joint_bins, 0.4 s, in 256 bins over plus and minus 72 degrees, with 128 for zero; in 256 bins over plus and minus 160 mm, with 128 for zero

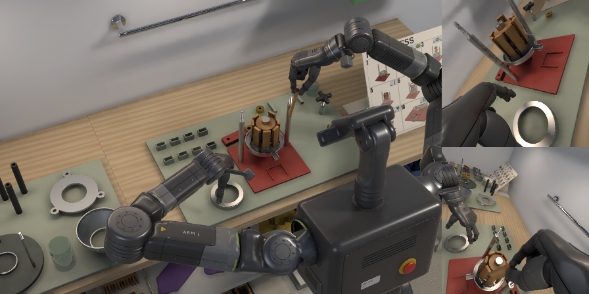R joints 106 42 -62 102 102 -74 15, 477 -69 290, -3 22 -97, 60 79 16, 0, tips 16 37 125, 16 55 126, 6 44 65, -10 42 57, -22 41 52. L joints 129 65 -123 132 74 -45 36, 421 180 74, 1 -1 -100, -79 62 -1, 96, tips 15 12 123, 23 -106 124, 6 -106 125, -10 -40 66, -21 -39 59. Torso joints 190. Base. Camera -571 635 1434, 61 -28 -74, -42 -91 -1

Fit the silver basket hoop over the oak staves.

144 112 109 122 102 116 183 0 128 128 128 128 128 128 128 128 128 128 128 128 128 128 128 123 127 127 128 121 130 131 255 128 128 128 128 128 128 128 128 128 128 128 128 128 128 128 127 128 128 128
